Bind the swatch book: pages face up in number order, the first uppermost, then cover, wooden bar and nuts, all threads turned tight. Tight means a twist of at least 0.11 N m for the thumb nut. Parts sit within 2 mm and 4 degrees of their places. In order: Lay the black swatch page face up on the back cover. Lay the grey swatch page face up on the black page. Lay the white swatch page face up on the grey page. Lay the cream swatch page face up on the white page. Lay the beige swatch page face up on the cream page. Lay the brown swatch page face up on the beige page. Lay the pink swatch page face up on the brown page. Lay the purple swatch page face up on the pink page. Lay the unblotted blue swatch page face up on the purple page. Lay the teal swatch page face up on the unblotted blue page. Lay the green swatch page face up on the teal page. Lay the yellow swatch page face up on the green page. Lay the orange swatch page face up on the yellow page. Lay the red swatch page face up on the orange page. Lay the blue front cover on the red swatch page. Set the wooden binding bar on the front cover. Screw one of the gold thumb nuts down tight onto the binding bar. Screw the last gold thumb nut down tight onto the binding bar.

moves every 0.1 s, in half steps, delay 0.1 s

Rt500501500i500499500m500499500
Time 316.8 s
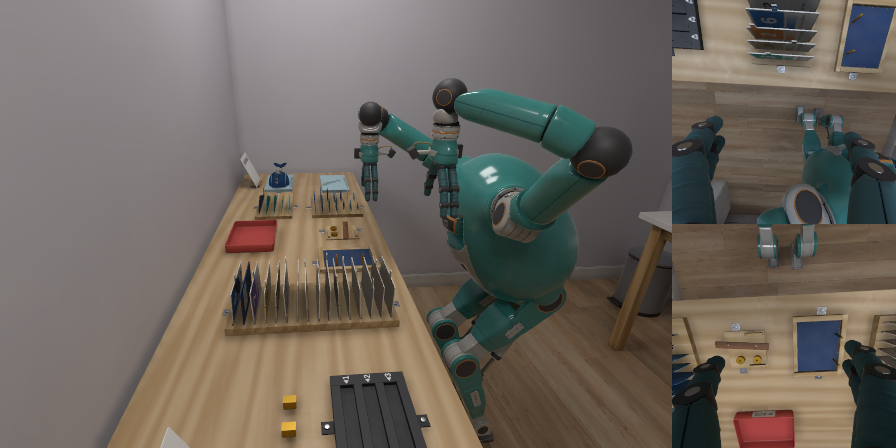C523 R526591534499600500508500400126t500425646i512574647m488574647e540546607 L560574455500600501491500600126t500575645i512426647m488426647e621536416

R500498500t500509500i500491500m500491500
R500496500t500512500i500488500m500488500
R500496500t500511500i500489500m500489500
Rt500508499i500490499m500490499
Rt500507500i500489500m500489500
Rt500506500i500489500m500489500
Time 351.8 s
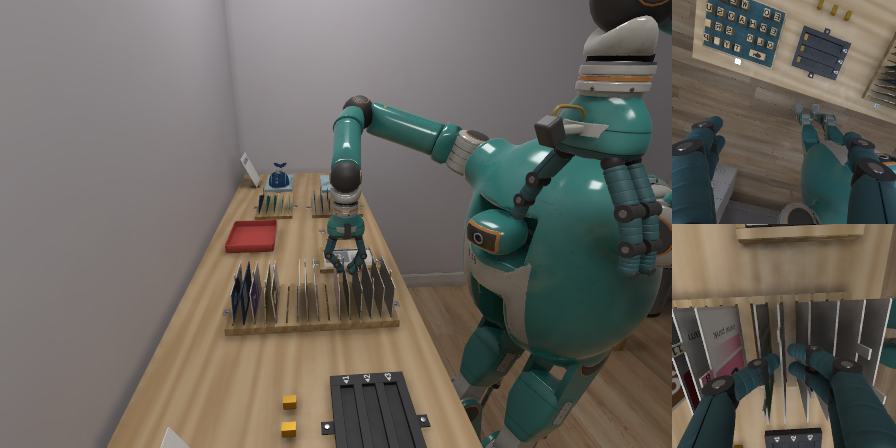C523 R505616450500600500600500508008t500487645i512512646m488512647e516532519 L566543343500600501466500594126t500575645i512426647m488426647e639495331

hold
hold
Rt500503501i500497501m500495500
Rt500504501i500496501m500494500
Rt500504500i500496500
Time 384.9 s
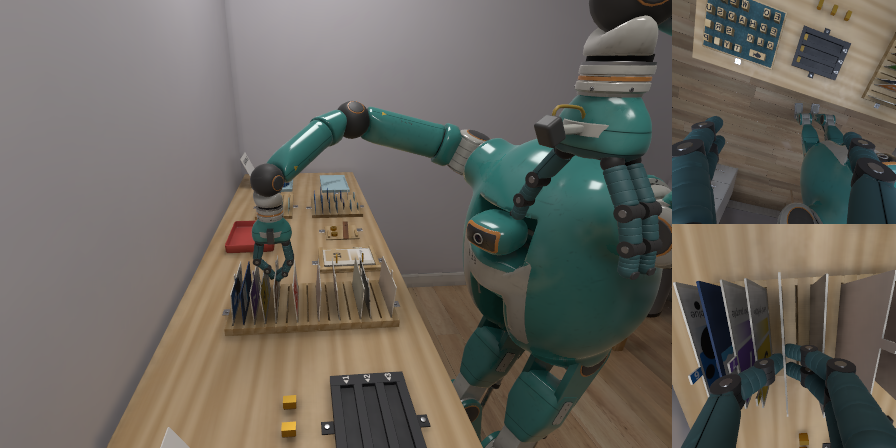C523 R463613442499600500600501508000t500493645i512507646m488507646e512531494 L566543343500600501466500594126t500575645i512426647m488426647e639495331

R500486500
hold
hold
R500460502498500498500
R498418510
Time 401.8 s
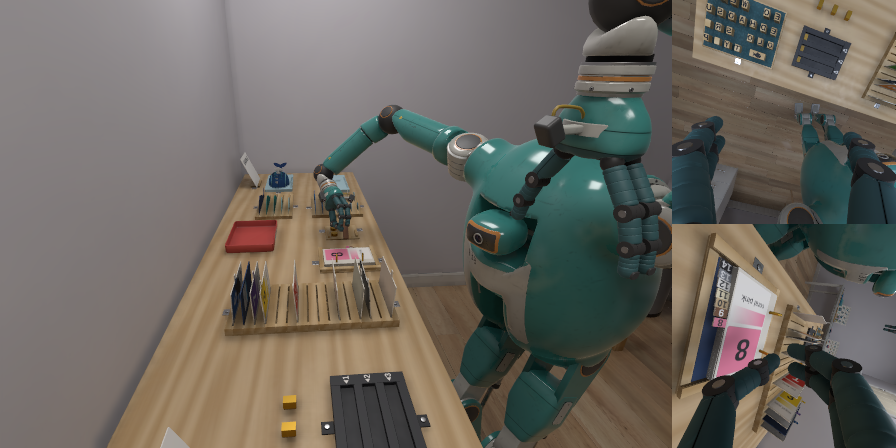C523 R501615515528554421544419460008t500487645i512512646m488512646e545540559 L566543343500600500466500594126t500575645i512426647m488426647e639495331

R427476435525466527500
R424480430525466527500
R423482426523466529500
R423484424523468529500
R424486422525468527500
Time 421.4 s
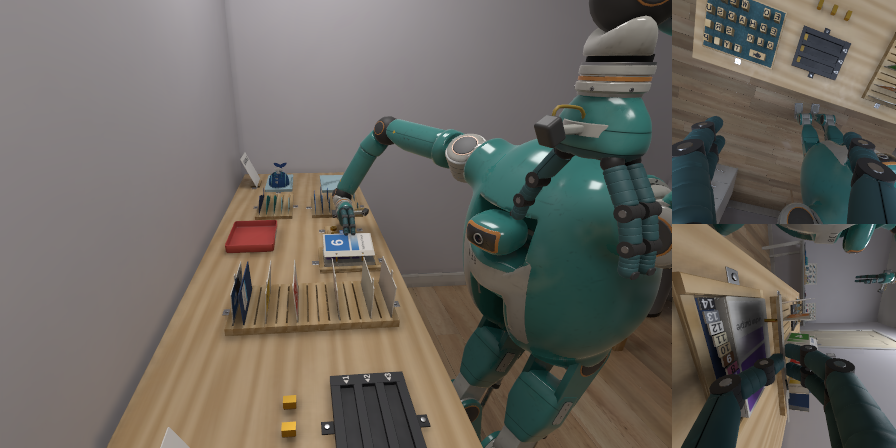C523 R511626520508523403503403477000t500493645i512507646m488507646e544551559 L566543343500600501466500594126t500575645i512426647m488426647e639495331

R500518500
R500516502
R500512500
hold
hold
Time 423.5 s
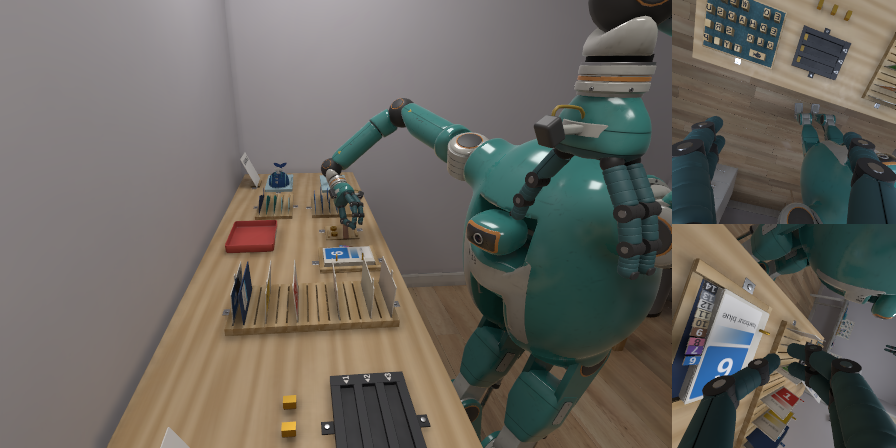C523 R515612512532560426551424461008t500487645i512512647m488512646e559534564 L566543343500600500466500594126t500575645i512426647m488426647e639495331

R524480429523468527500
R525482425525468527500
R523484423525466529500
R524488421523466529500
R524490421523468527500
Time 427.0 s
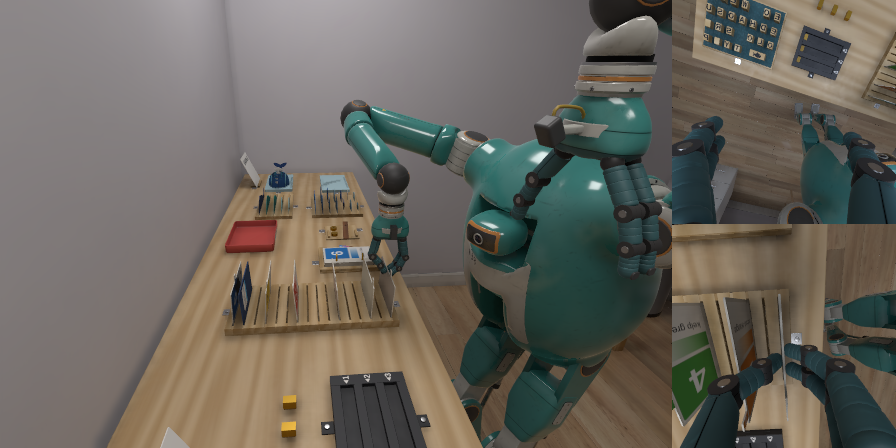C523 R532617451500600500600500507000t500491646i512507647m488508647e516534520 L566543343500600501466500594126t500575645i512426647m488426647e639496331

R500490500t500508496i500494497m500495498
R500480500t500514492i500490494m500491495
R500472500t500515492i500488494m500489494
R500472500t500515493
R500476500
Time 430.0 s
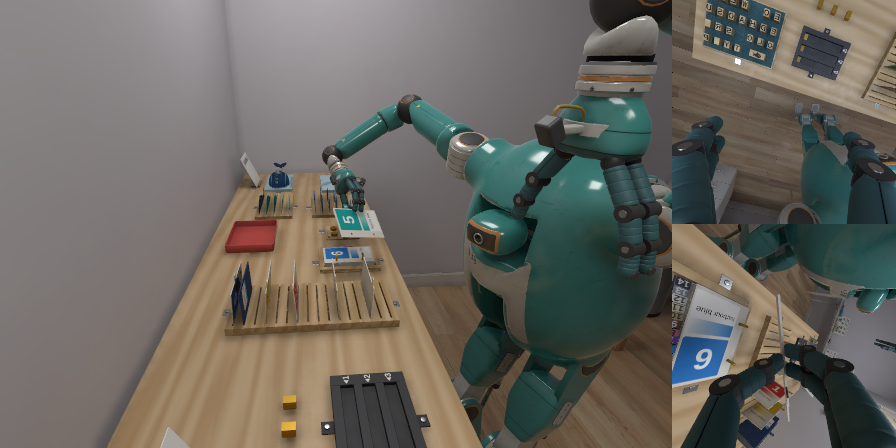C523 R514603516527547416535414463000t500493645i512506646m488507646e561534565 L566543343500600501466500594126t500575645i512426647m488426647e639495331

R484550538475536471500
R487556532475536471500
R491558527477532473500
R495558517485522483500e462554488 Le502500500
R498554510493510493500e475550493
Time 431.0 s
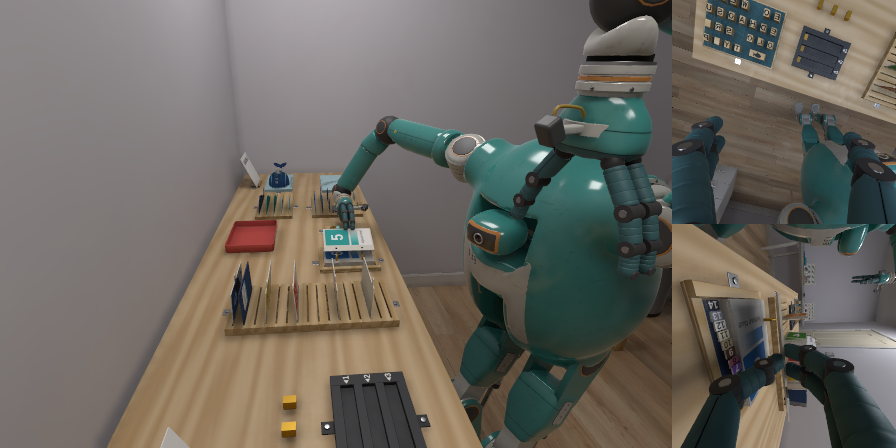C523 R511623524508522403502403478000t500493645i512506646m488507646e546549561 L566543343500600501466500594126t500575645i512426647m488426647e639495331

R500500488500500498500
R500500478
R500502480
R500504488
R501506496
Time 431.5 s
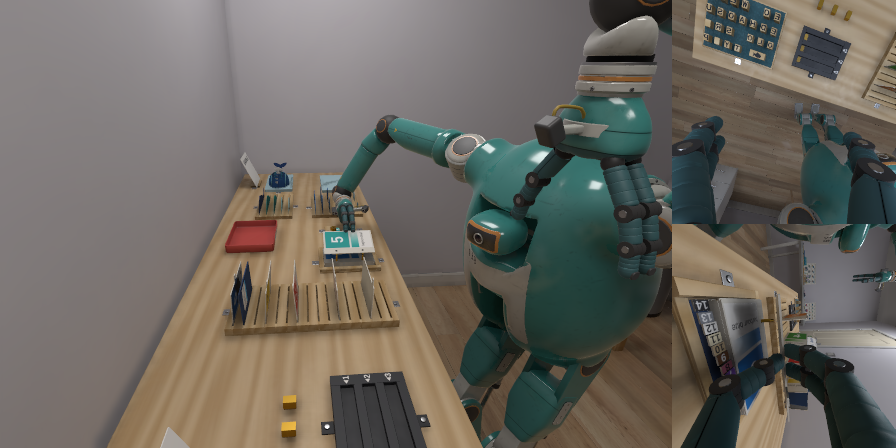C523 R511623520508523403501403477000t500493645i512506646m488507646e546549561 L566543343500600501466500594126t500575645i512426647m488426647e639495331

R500510500
R500512500
R500514500
R500514500
R500516500
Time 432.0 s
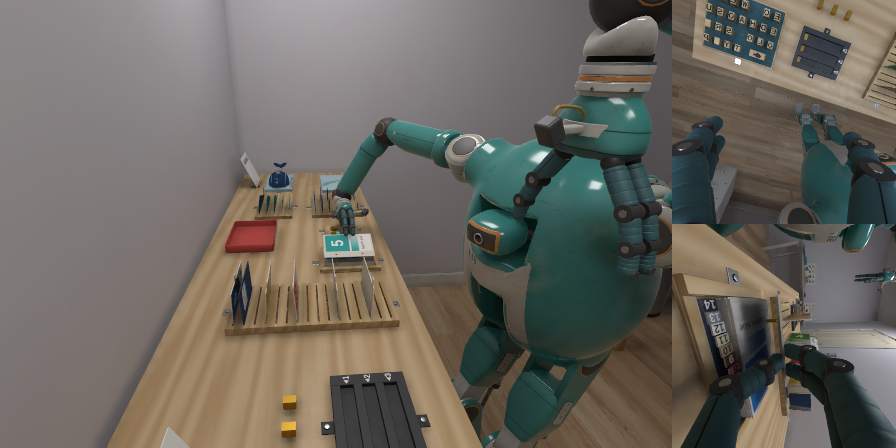C523 R511627520509522403501403478000t500493645i512506646m488507646e544551560 L566543343500600501466500594126t500575645i512426647m488426647e639495331

R500518500
R500516500
R500508500
hold
hold
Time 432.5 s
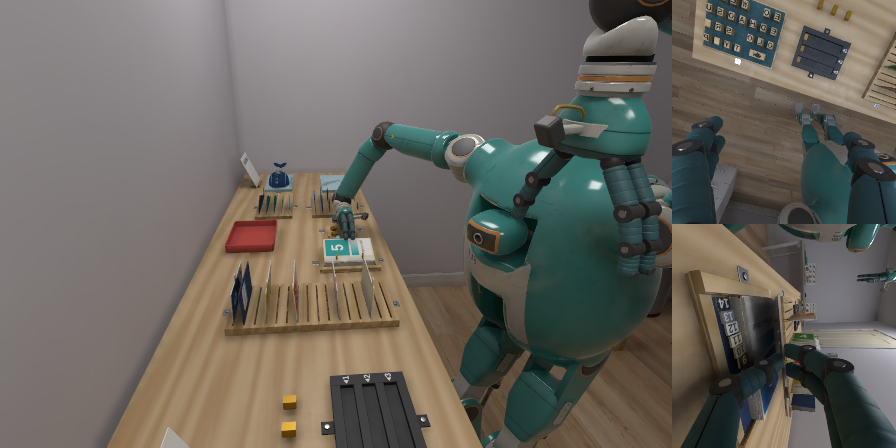C523 R511630520509522403501403478000t500493645i512506646m488507646e543554559 L566543343500600501466500594126t500575645i512426647m488426647e639495331

Rt500507497i500493497m500494498
R500498502t500499500i500499500m500499500
R500496510t500499500i500502500m500502500
R498494520t500498500i500503500m500503500
R498490528t500497499i500504499m500504499
R498482528500498500500t500501500i500500499m500500499
R495464513508486510500t500498500i500503500m500501500
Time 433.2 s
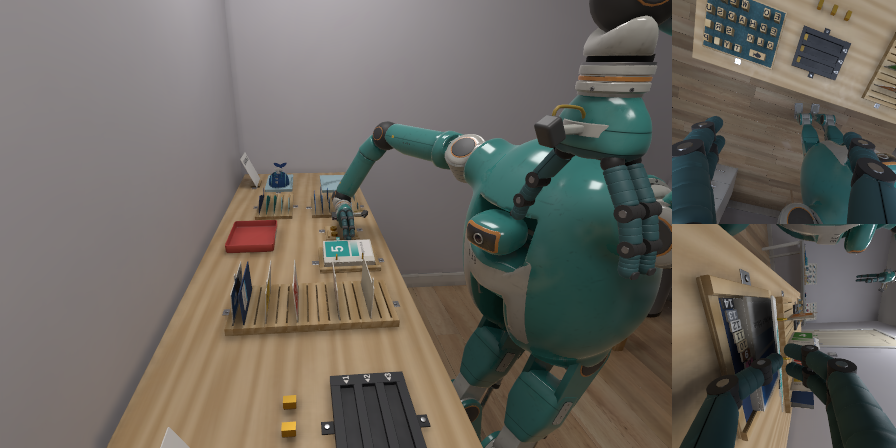C523 R511628525509523403501403477003t500489645i512509646m488510646e544553560 L566543343500600501466500594126t500575645i512426647m488426647e639495331

R493448493518474522500m500501501
R493450476523468529500t500497500m500502501
R492460466523466529500
R490466457523466529500
R489468451525466529500
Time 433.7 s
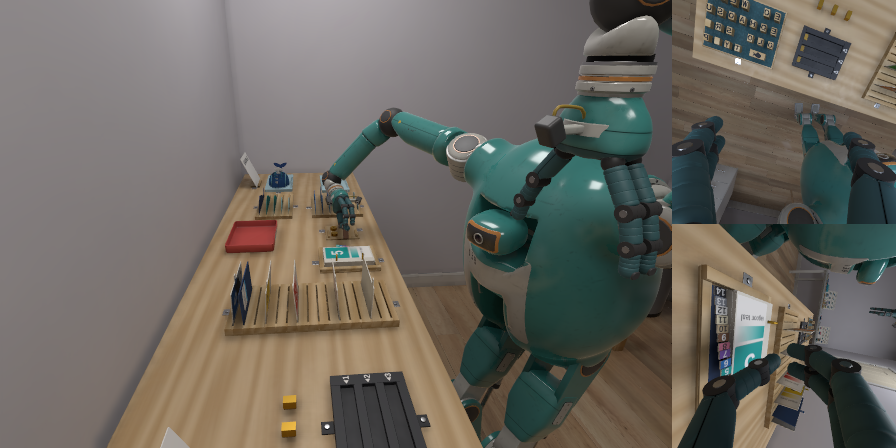C523 R509616520525543413529411464007t500487645i512512646m488511646e550540561 L566543343500600500466500594126t500575645i512426647m488426647e639495331

R489472443525466527500
R489474435523468527500
R488478428523468529500
R488480426525466529500
R489484422525466529500
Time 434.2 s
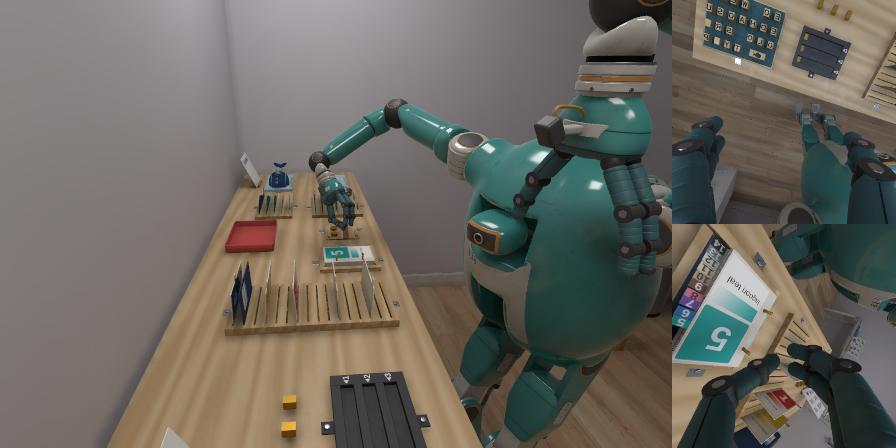C523 R505609503534569436563433461008t500487645i512512646m488511646e550536560 L566543343500600500466500594126t500575645i512426647m488426647e639495331

R488486418523468529500
R488488416523468527500e454488462
R488490416523466527500e445486457
R490494418523466529500e443484448
R492500419525468529500
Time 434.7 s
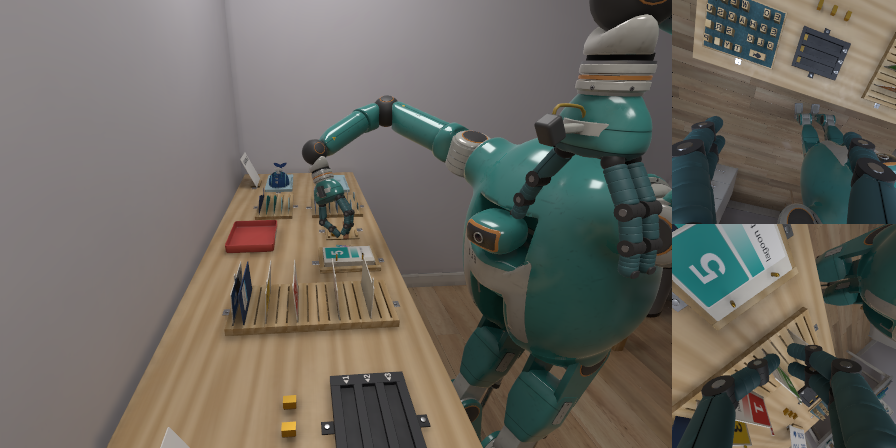C523 R502606480528589465588462473008t500487645i512512646m488511646e536533549 L566543343500600500466500594126t500575645i512426647m488426647e639495331

R491496421525468529500
R493498423523468529500
R496502428523468527500
R498504430521468527500
R498508430516476522500
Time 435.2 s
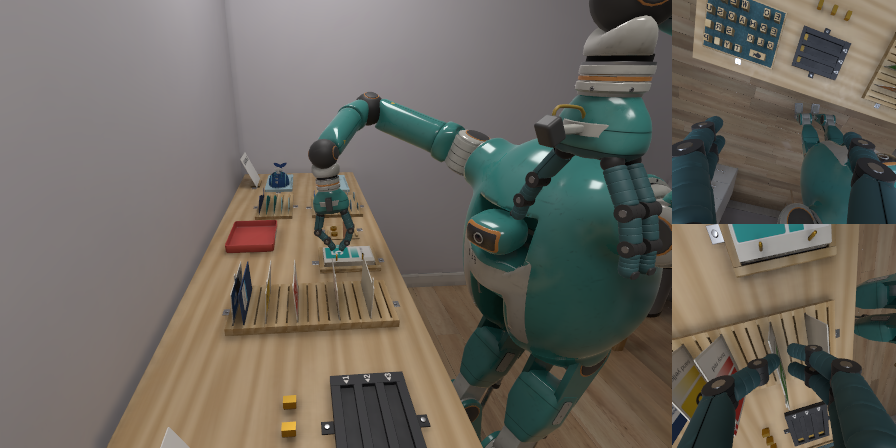C523 R500606459509599493600491497008t500487645i512512646m488511646e522529529 L566543343500600500466500594126t500575645i512426647m488426647e639495331

R499512434512486513500e468490424
R500508459505494505500
hold
hold
hold
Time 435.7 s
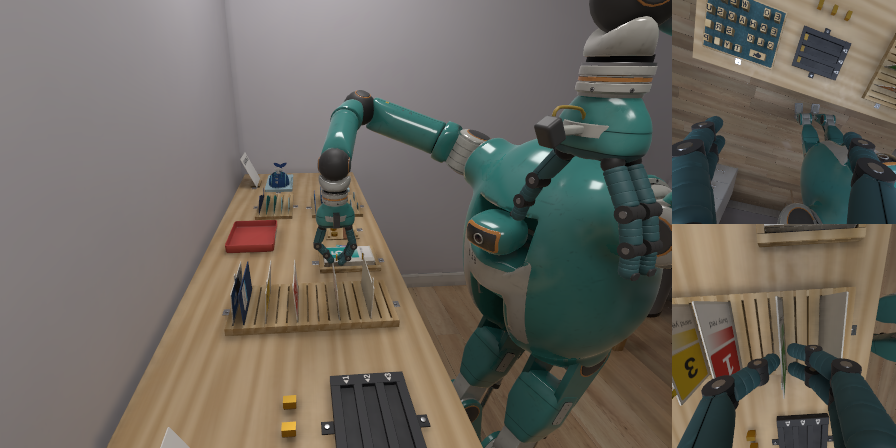C523 R499608448500600500600500507008t500487645i512512646m488511646e517528518 L566543343500600500466500594126t500575645i512426647m488426647e639495331

hold
hold
R498520500500498502500
R496536497
R496532497
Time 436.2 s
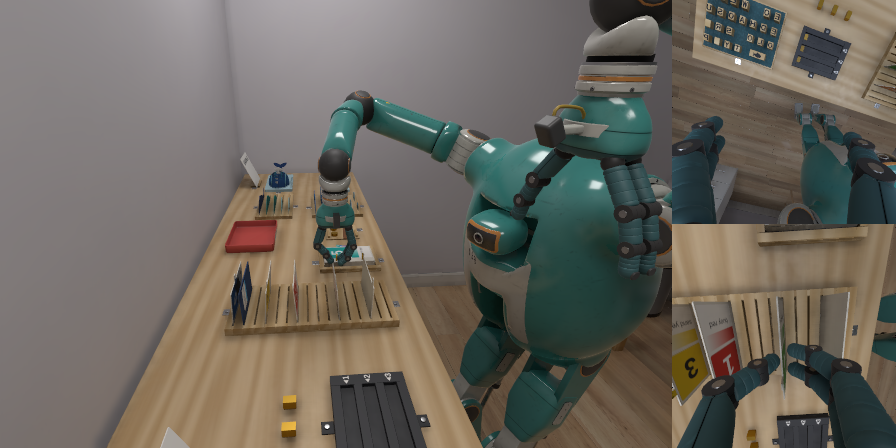C523 R499611448500600500600500508008t500487645i512512646m488511646e516529517 L566543343500600501466500594126t500575645i512426647m488426647e639495331

R498518500
R500514500
R500514500
R500516500
R500516500
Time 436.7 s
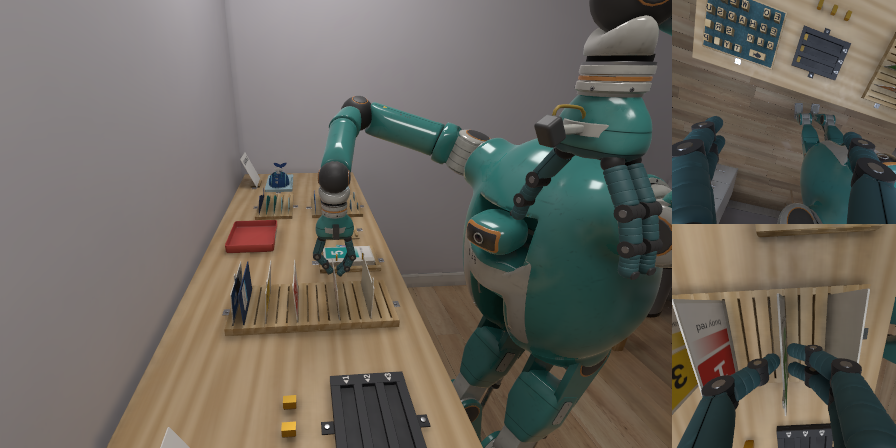C523 R499616448500600500600500508008t500487645i512512646m488511646e515532517 L566543343500600501466500594126t500575645i512426647m488426647e639495331

hold
R500502500
Rt500503500i500496500m500496500
Rt500504500i500495500
Rm500495500
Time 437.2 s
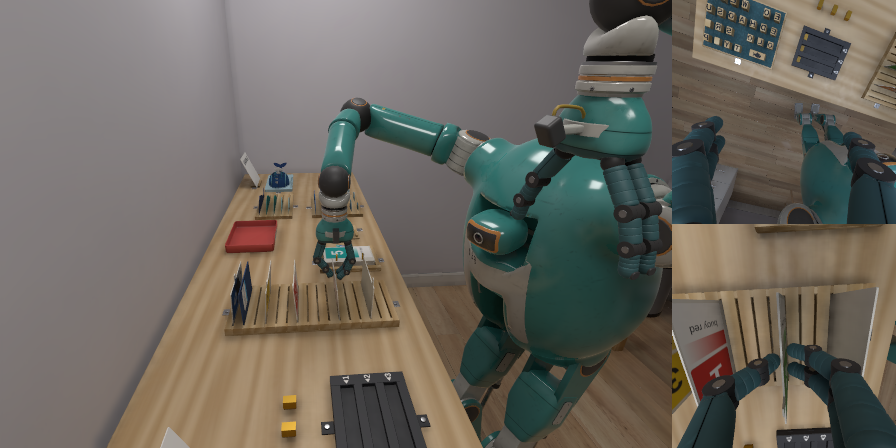C523 R499618448500600500600500508003t500489645i512509647m488509646e515532516 L566543343500600501466500594126t500575645i512426647m488426647e639495331

Rt500504500i500495500m500495500
Rt500500501i500498500m500498500
R500496500t500505498i500496498m500497498
R500490500t500511494i500492496m500493496
R500480500t500516491i500489494m500489494
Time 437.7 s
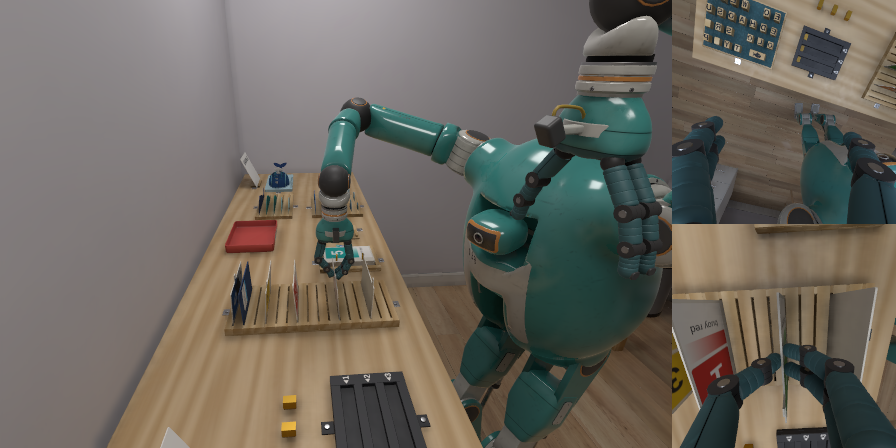C523 R499617448500600500600500508000t500491645i512506646m488506646e515532517 L566543343500600501466500594126t500575645i512426647m488426647e639495331

R500472500m500490495
R500472500t500514493i500489495m500489495
R500476500
R500486500
R500494500
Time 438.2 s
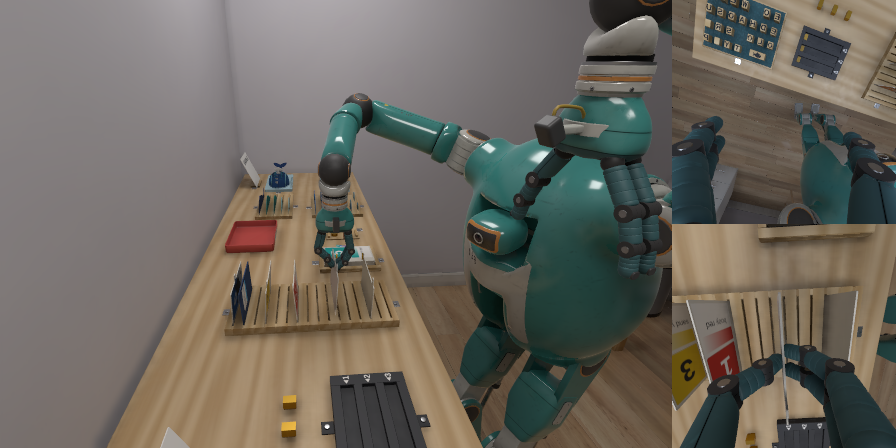C523 R499610448500600500600500508000t500492644i512506646m488506646e517529518 L566543343500600501466500594126t500575645i512426647m488426647e639495331

hold
hold
R499460506
R497420516
R497404538e533458539
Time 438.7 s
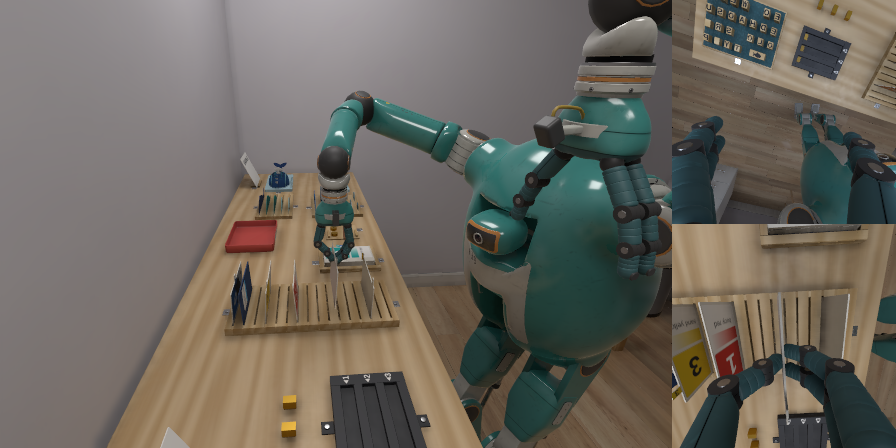C523 R498601450499600500600501507000t500492644i512506646m488506646e519526520 L566543343500600501466500594126t500575645i512426647m488426647e639495331

R496410560501502496500
R496432573492510488500
R497458575483522480500
R500480571479530473500
R503492566477534471500
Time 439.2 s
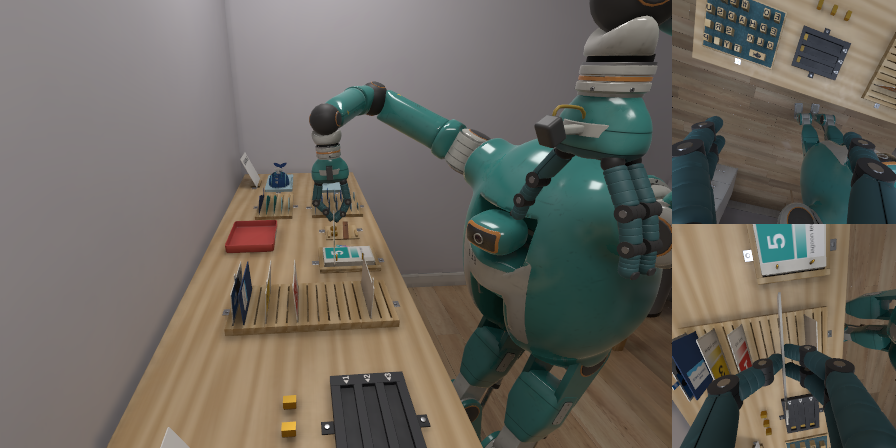C523 R498585468512599488599487494000t500492644i512506646m488506646e531524539 L566543343500600501466500594126t500575645i512426647m488426647e639495331

R508498565476536469500
R509504567476536469500
R511510569476534469500
R515514570476534469500
R515516570475536471500
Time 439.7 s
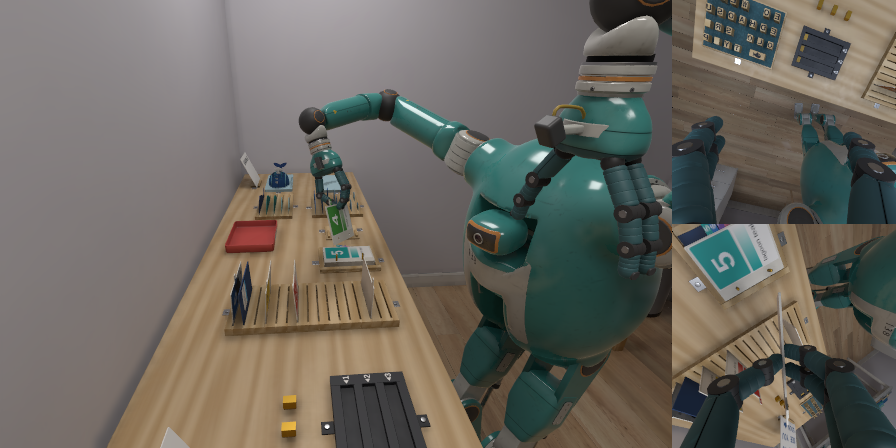C523 R501586487531585458584455469000t500492644i512506646m488506646e545530555 L566543343500600501466499594126t500575645i512426647m488426647e639495331

R517522571475536471500
R517528571476534469500
R517532571476534469500
R515536566475536471500
R516540562475536471500
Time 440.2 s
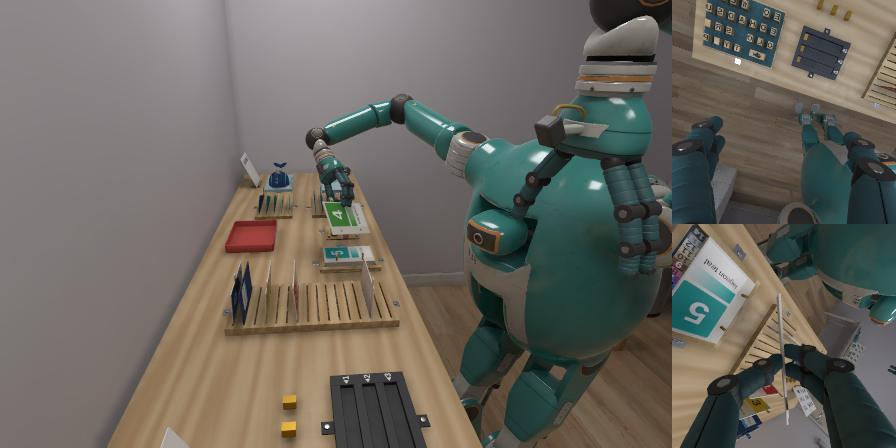C523 R506594506532562429554426460000t500492644i512506646m488506646e557533563 L566543343500600501466500594126t500575645i512426647m488426647e639495331

R517544560474534468500
R515548556474534468500
R511554549475536471500
R510558543475536471500
R509562536477532473500
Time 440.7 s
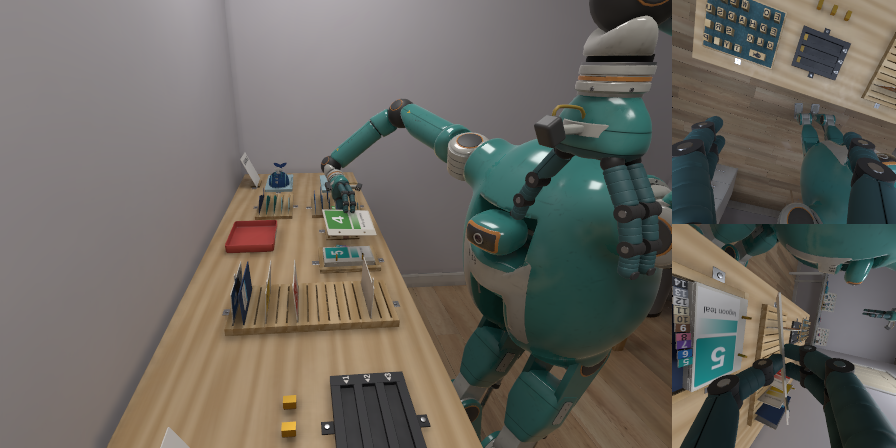C523 R510608520519534408517406469000t500492644i512506646m488506646e554538563 L566543343500600501466500594126t500575645i512426647m488426647e639495331

R504564529480528476500
R503562517489518486500
R500554508497508493500
R500532502
R500510500500500500500
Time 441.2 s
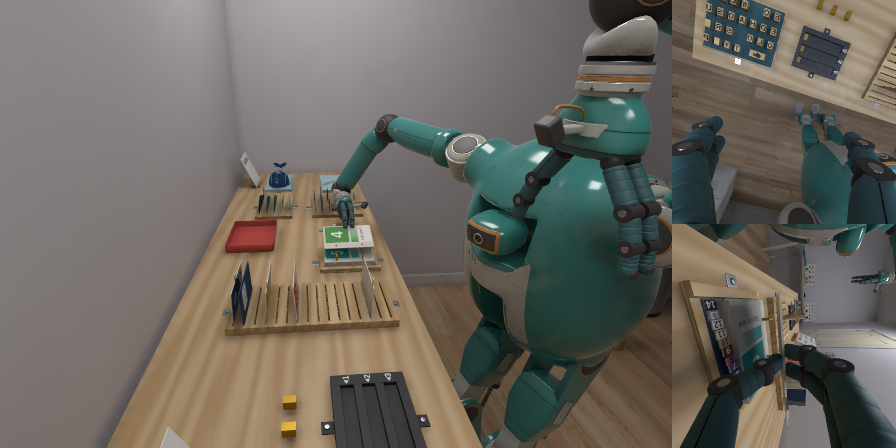C523 R510622525509523403502403477000t500492644i512506646m488506646e545549560 L566543343500600501466500594126t500575645i512426647m488426647e639495331

hold
hold
R502500482500500502500
R501502465500498502500
R500502469500498502500
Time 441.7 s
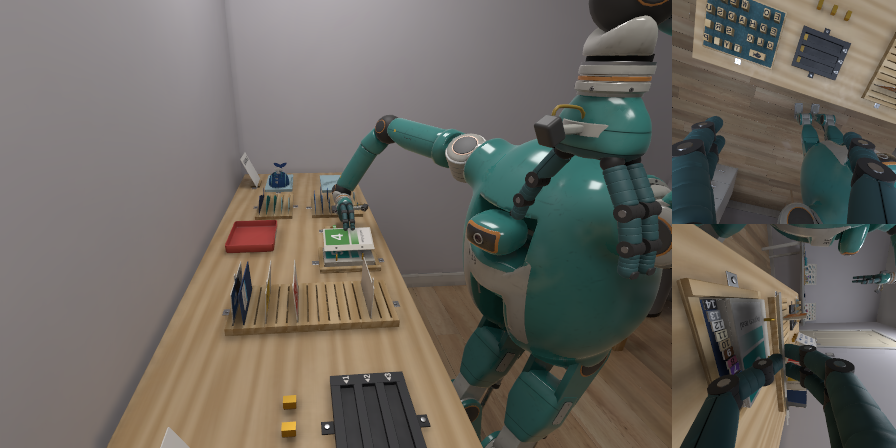C523 R511623521509523403503403477000t500492644i512506646m488506646e545548560 L566543343500600500466500594126t500575645i512426647m488426647e639495331

R502504482
R501508494
R500510498
R500512500
R500514500
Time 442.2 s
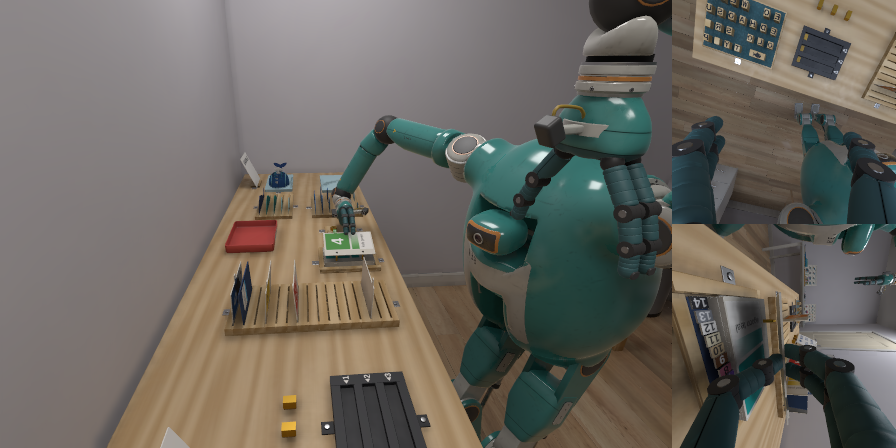C523 R511625519509523403503403478000t500492644i512506646m488506646e544549560 L566543343500600500466500594126t500575645i512426647m488426647e639495331

R500520500
R500524500
R500516500
hold
R500500500
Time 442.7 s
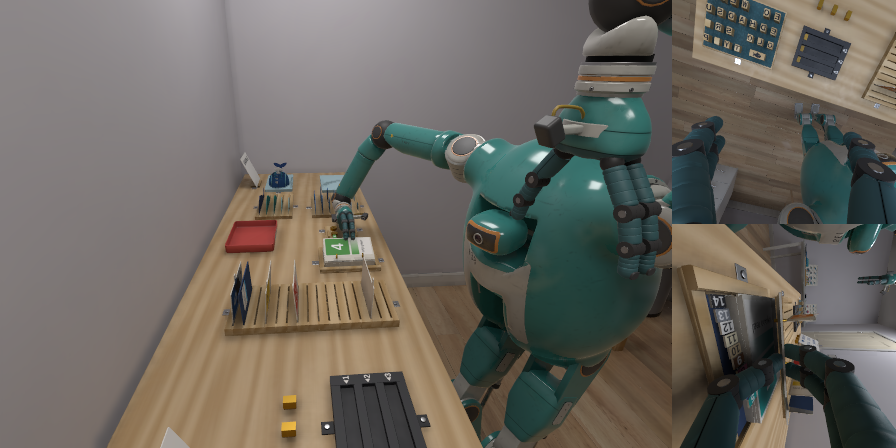C523 R511629519509523403504403478000t500492644i512506646m488506646e542553558 L566543343500600501466500594126t500575645i512426647m488426647e639495331

hold
Rt500510495i500491496m500492497
Rt500504499i500497499m500497499
R500498502t500499500i500501500m500501500
R500496510t500498500i500502500m500502500
R498494520t500497500i500503500m500503500
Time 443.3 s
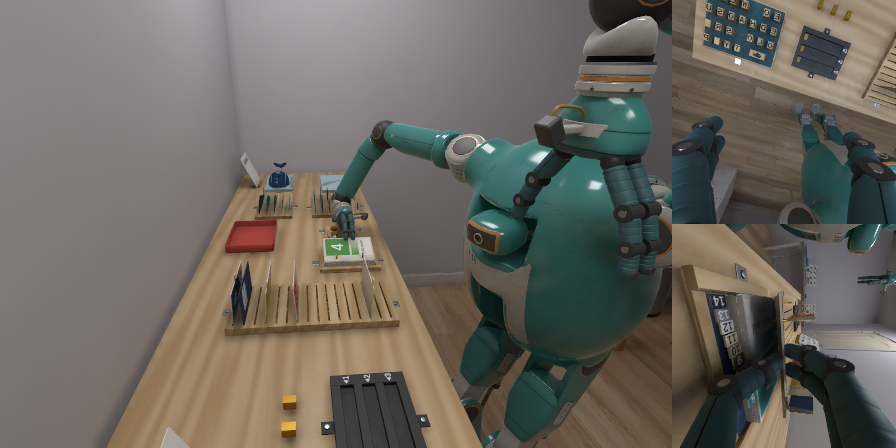C523 R511629519509523403503403478000t500491645i512507647m488507646e543553559 L566543343500600501466500594126t500575645i512426647m488426647e639495331

R498488528t500497500i500504500m500504500
R497480528502498502500t500499500i500501500m500501500
R487464512510486512500i500501500m500501500
R480448490520472524500i500501500m500501500
R469448469525464529500t500499500i500502500
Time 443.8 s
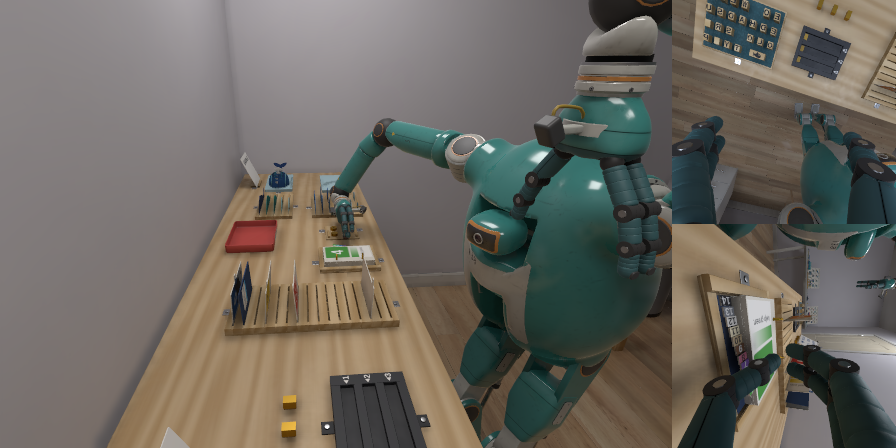C523 R509622524515529405511404473005t500488645i512510646m488510646e545547560 L566543343500600500466500594126t500575645i512426647m488426647e639495331

R461458460527464530500
R453466448527464530500m500501500
R449468439526464532500
R443472429526464532500
R438476422526464532500
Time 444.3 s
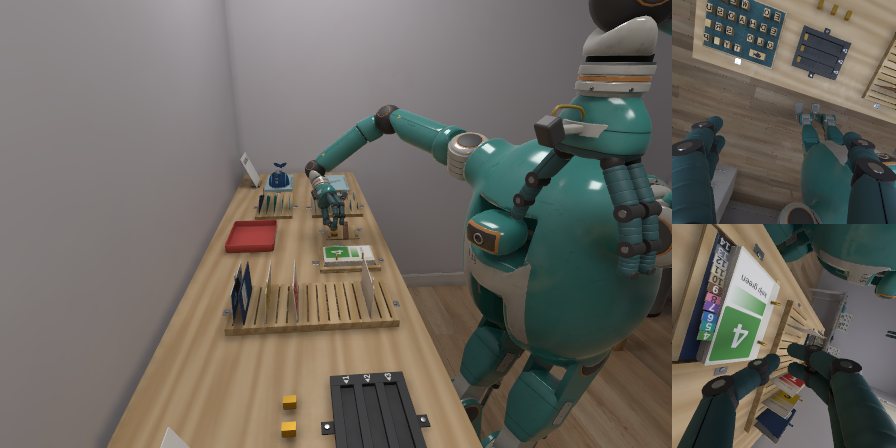C523 R497612511531558424549422461007t500487645i512512646m488511646e542539556 L566543343500600500466500594126t500575645i512426647m488426647e639495331

R436482414526464532500e443484448
R436484412527464530500
R434486409527464530500
R435490406526464532500
R437492404526464532500
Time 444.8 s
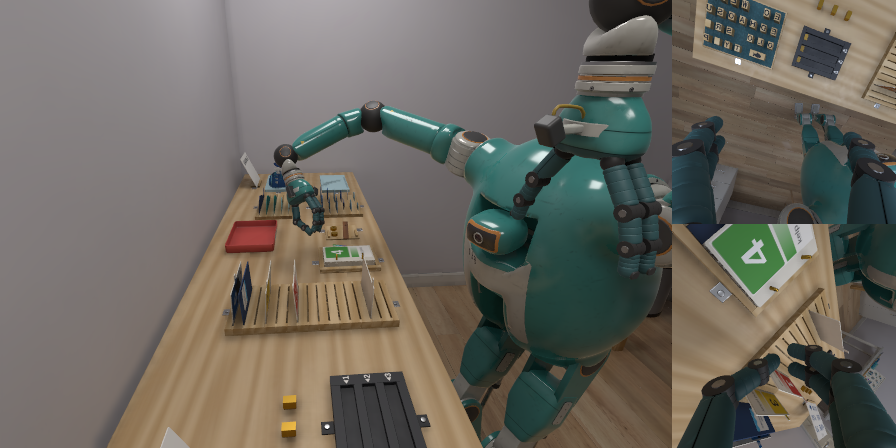C523 R478607487532583454581451467008t500487645i512512646m488511646e525536537 L566543343500600500466500594126t500575645i512426647m488426647e639495331

R439496406526464532500
R445498408524464531500e455482397
R450500411524464531500
R458504416526466532500
R465506420524468531500
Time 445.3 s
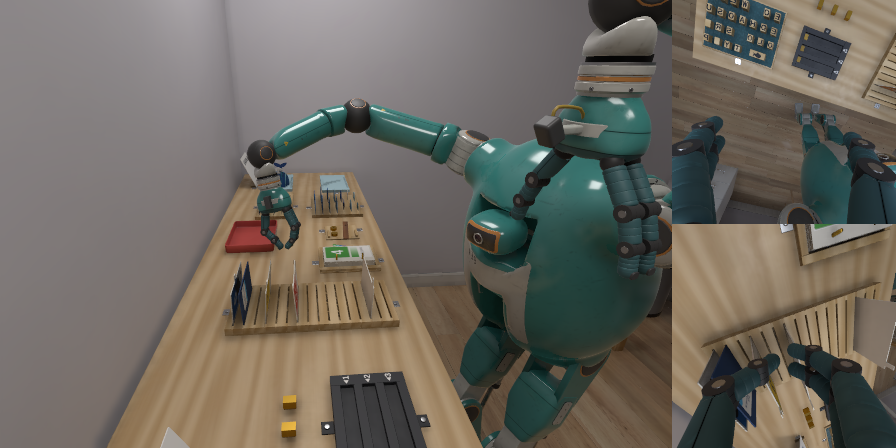C523 R463606462515598486598484491008t500487645i512512646m488512646e513532509 L566543343500600500466500594126t500575645i512426647m488426647e639495331

R474510424520474524500
R483512429513482515500
R490510457505492507500
R497504485
R500500500500500502500
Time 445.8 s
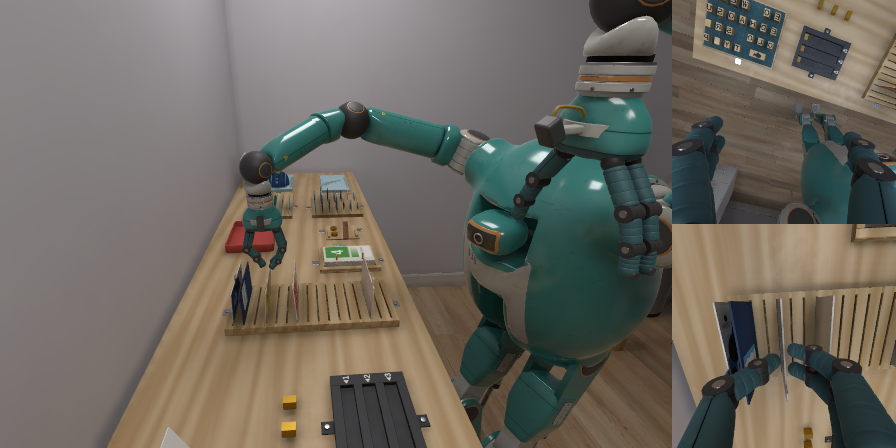C523 R457609445501600500600499507008t500487645i512512646m488512646e511533494 L566543343500600501466500594126t500575645i512426647m488426647e639495331

hold
hold
R502518500
R504534501
R502532500
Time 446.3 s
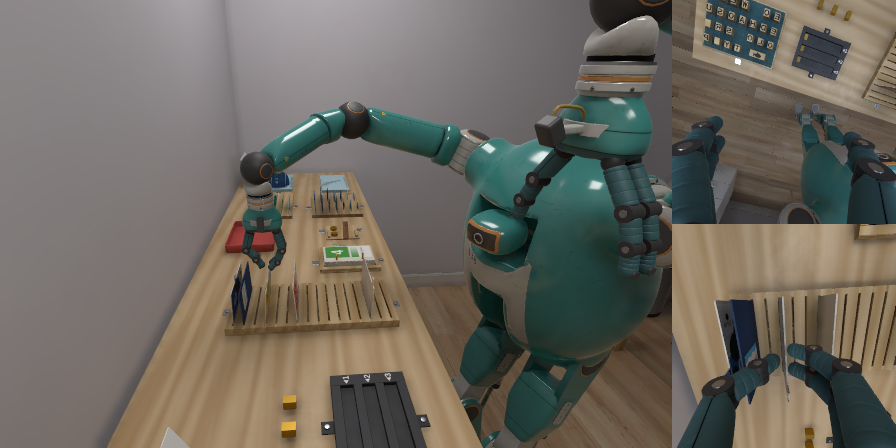C523 R457611446500600500600500507008t500487645i512512646m488512646e511534494 L566543343500600501466500594126t500575645i512426647m488426647e639495331

R500518498
R498514500
R498514500
R496516499
R494516501
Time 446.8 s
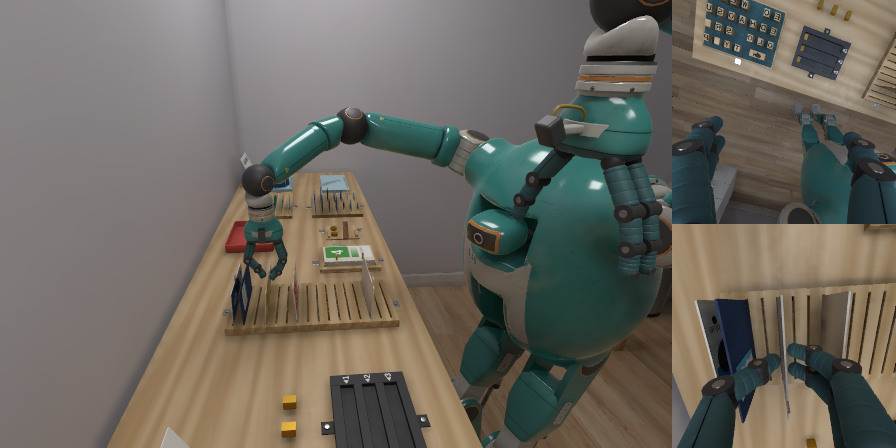C523 R457616445500600500600500507008t500487645i512512646m488512646e510537494 L566543343500600501466500594126t500575645i512426647m488426647e639495331

hold
R500502500
Rt500503500i500496500m500497500
R500500500t500504500m500496500
Ri500495500
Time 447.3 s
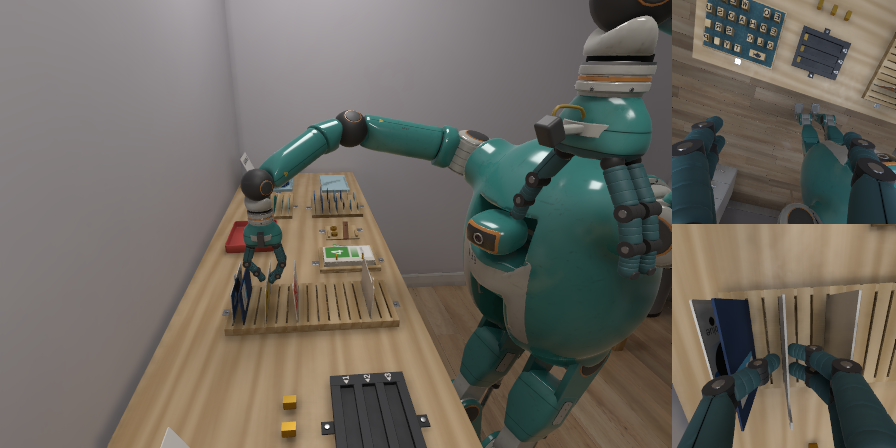C523 R457618445500600500600500507005t500488645i512510647m488511646e510538493 L566543343500600501466500594126t500575645i512426647m488426647e639495331

Rt500504500i500495500m500496500
Rt500504500m500496500
R500496500t500502499i500498499m500498499
R500490500t500508496i500494497m500494497
R500480500t500513492i500489494m500490494
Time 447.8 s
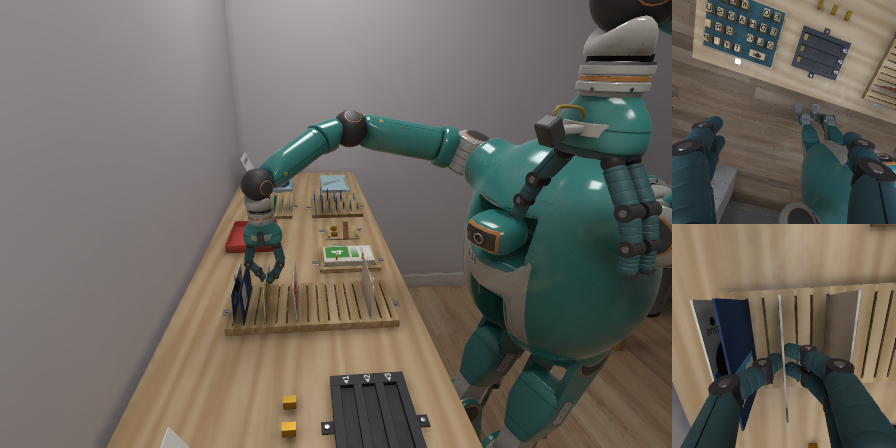C523 R457618445500600500600500507000t500491646i512507647m488507647e510537493 L566543343500600501466500594126t500575645i512426647m488426647e639495331

R500472500t500514492m500490495
R500470500t500514493i500488495m500489496
R500474500i500489495m500490496
R500486500
hold
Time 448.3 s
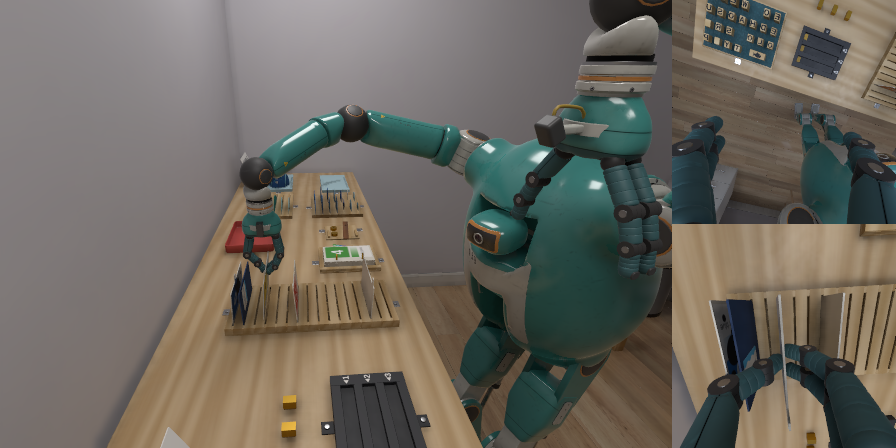C523 R457611445500600500600500507000t500492644i512506646m488506646e511534494 L566543343500600501466500594126t500575645i512426647m488426647e639495331

hold
R497460504
R496418511498498500500
R494398531e516450522
R496404552498502498500
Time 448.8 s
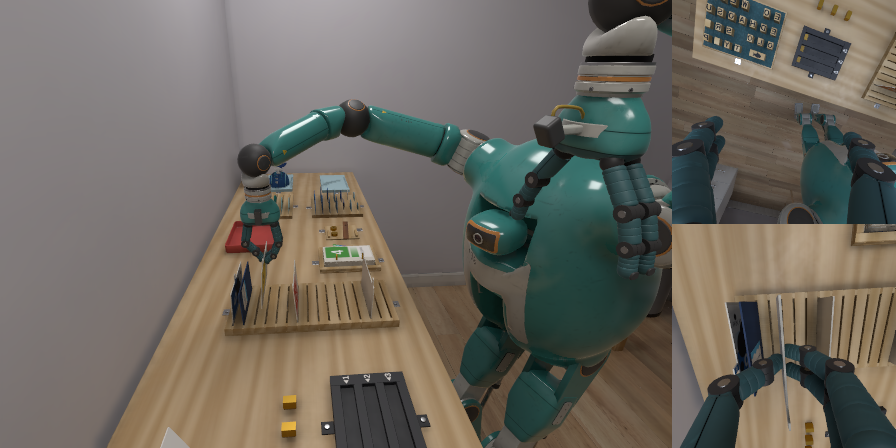C523 R456599447500600499600500508000t500492644i512506646m488506646e513527497 L566543343500600501466500594126t500575645i512426647m488426647e639495331

R501424566492512488500
R510454571484524478500
R522476572477532471500
R533484568476534469500
R543492570476536469500
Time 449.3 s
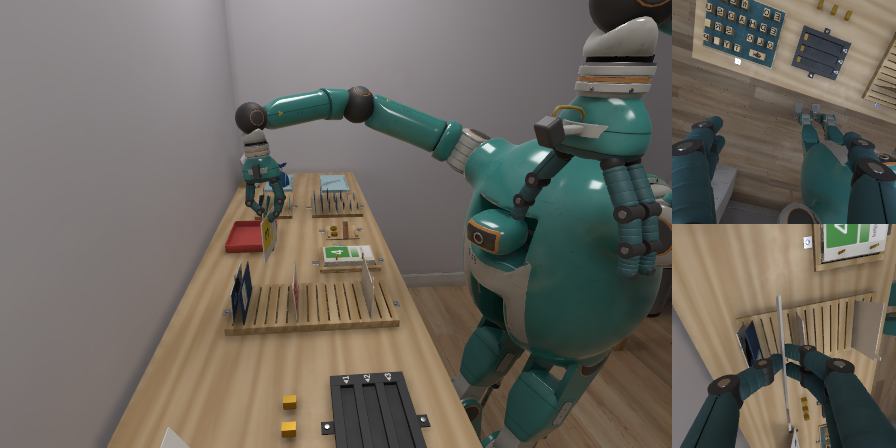C523 R460584466515597484598483490000t500492644i512506646m488506646e517525514 L566543343500600501466500594126t500575645i512426647m488426647e639495331

R551500571476536469500
R559506575476534469500
R564510578476534469500
R568516581474536468500
R570522579474536468500
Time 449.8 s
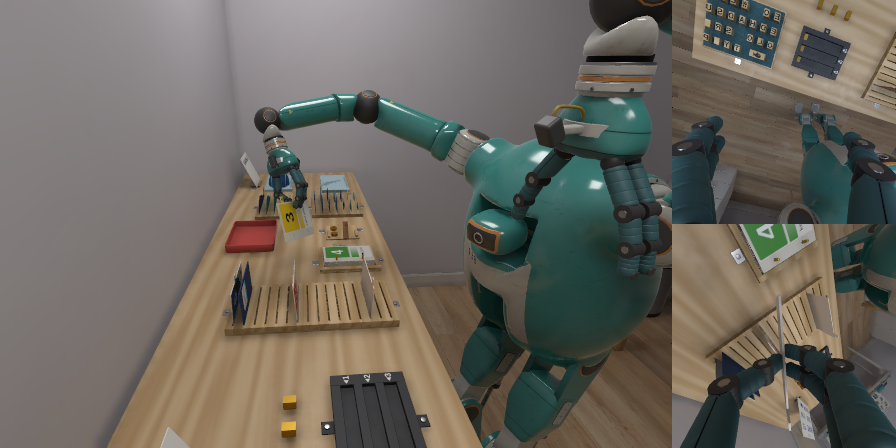C523 R476585486532583453581451467000t500492644i512506646m488506646e529530541 L566543343500600501466499594126t500575645i512426647m488426647e639495331

R570528577476534469500
R571532575476534469500
R569538575474534468500
R565542572474536468500
R561548565476536469500
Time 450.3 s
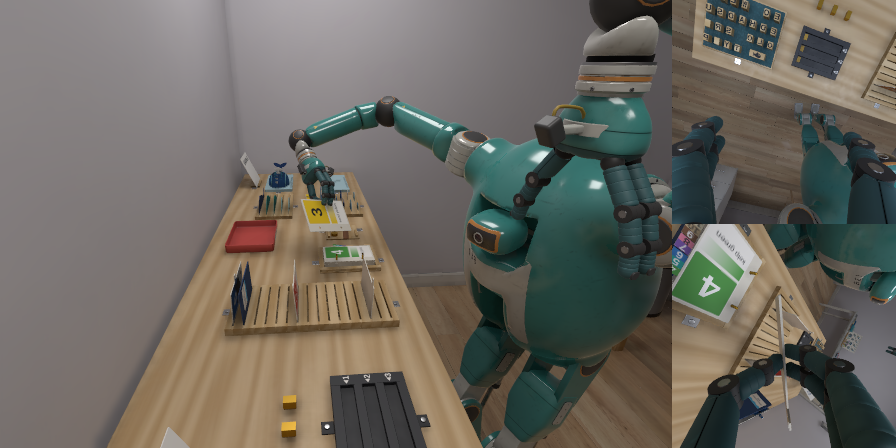C523 R495594506532557424549422461000t500492644i512506646m488506646e548535559 L566543343500600501466499594126t500575645i512426647m488426647e639495331

R555554560476534469500
R548560554474534468500
R540564547475534471500
R528566536479530473500
R517568526482526478500
